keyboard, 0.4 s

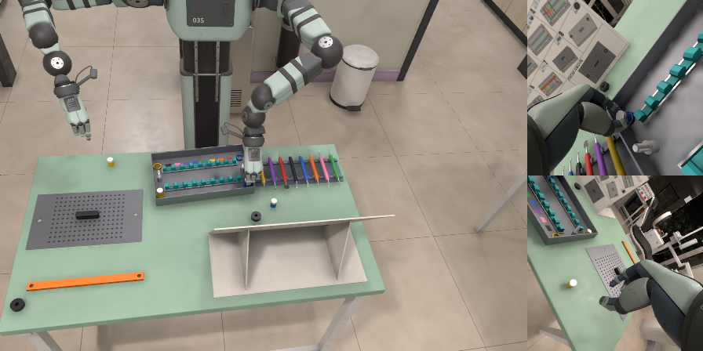R -416 908 872, 1 100 0, 47 0 -88, 12, tips 13 22 105, 13 57 106, 6 36 63, -8 34 55. L 58 1015 826, -1 100 1, -14 -1 99, 6, tips 13 -25 105, 13 -51 106, 5 -38 54, -8 -35 48. Base. Camera 1048, 8 77 64, 99 -11 0

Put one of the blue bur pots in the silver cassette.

L> thumb -2 10 2 index -1 -9 2
